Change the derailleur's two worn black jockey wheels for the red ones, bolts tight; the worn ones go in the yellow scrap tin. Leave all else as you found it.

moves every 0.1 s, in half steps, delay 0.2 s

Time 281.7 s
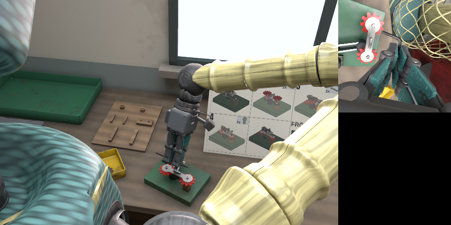C539 R500688426476591465449458425003e603588381

R473528515
R471532516e478518535
R474532513e482522531
R480530508
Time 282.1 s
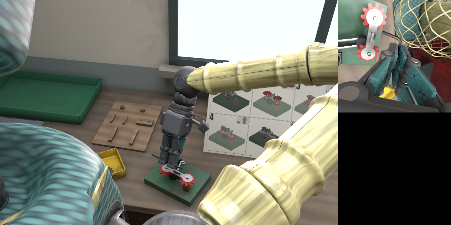C539 R496692429476590465449457425003e599589387

R490524504
R498516504
R504506507
R505500509506500497500
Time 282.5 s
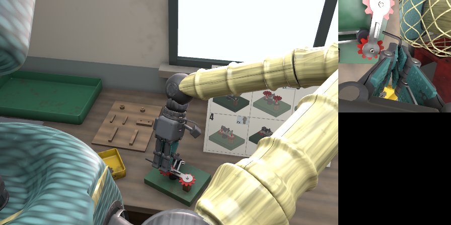C539 R492699431476591465449457425003e595593393

R504496507510500493500
R503494506516500488500
R503494506520500486500
R504494507522498485500
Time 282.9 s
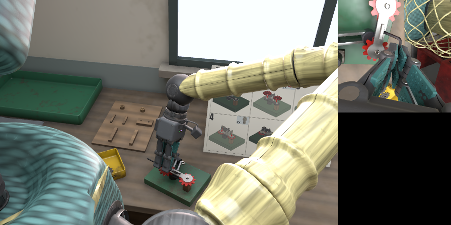C539 R493700432478592468448461424003e595592393

R505494509522498485500e484466501
R504496507522500485500e484468501
R506496506522500485500e482468504
R504498504520500486500
